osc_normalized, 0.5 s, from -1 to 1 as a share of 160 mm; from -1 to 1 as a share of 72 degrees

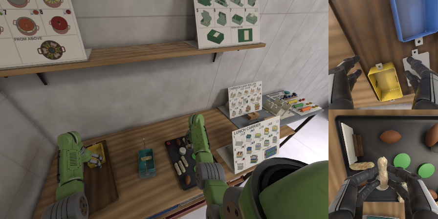R 533 -372 926, 1 0 -100, -100 -3 -1, 15, tips 18 -16 146, 18 15 146, -18 16 146, -18 -15 146. L 591 286 951, 0 0 -100, 16 99 0, 106, tips 18 62 147, 18 -61 147, -18 -61 147, -18 61 147. Base. Camera 115 -28 1691, 72 -25 -65, -32 -95 0

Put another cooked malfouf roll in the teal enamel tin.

[-0.014, 0.649, 0.068, 0.004, 0.000, -0.044, 0.99, 0.000, 0.000, 0.000, 0.000, 0.000, 0.000, 0.000, 0.000, 0.000, 0.000, 0.000, 0.000, 0.000, 0.000, 0.000, 0.000, 0.000, 0.000, -0.68, 0.000, 0.000, 0.000, 0.000, 0.000, 0.000, 0.000, 0.000, 0.000, 0.000, 0.000, 0.000, 0.000, 0.000, 0.000]
